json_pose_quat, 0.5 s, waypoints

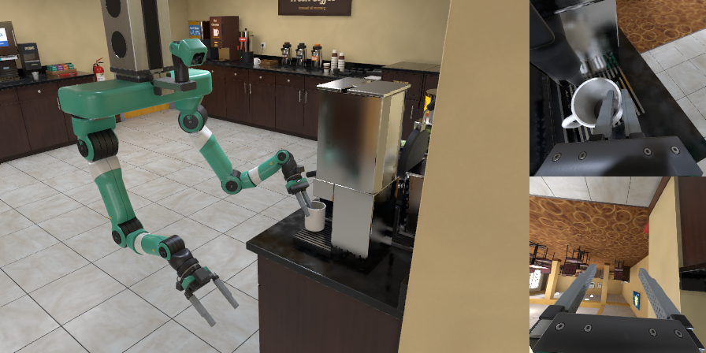R 534 -200 65, 84 0 -54, 0 100 0, 80. L 448 357 121, 69 -25 -68, -34 -94 0, 13. Base. Camera 1214 -823 862, -59 71 -39, 77 64 -1
{"right": {"position": [0.534, -0.200, 0.065], "rotation": [0.480, 0.000, 0.877, 0.000], "gripper": 0.080}, "left": {"position": [0.448, 0.357, 0.121], "rotation": [0.071, 0.903, -0.158, 0.393], "gripper": 0.013}, "base": [0.000, 0.000, 0.000]}

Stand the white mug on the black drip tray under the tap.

{"right": {"position": [0.535, -0.200, 0.065]}, "left": {"position": [0.454, 0.360, 0.107], "rotation": [0.069, 0.903, -0.157, 0.393], "gripper": 0.034}}
